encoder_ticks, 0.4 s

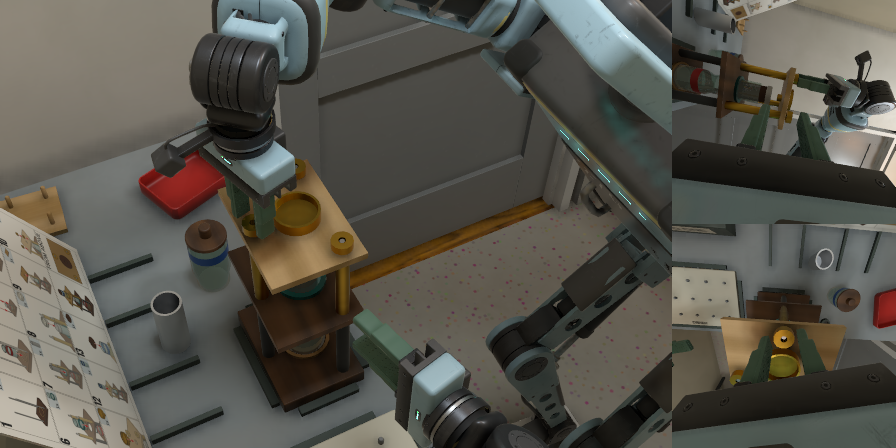R joints 152 15 -103 65 117 -98 31, 592 -106 307, 0 0 -100, 30 -96 0, 33. L joints 90 51 -55 112 132 -28 34, 536 71 265, 24 -97 0, -1 0 100, 36. Torso joints 312. Camera 793 544 1066, -28 -59 -75, -90 43 -1
3782,2224,875,2786,3381,935,2398,33,3072,2623,1427,3321,3554,1734,2434,36,312

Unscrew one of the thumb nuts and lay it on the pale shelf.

3817,2219,796,2802,3441,987,2996,33,3072,2623,1427,3321,3555,1734,2434,36,312
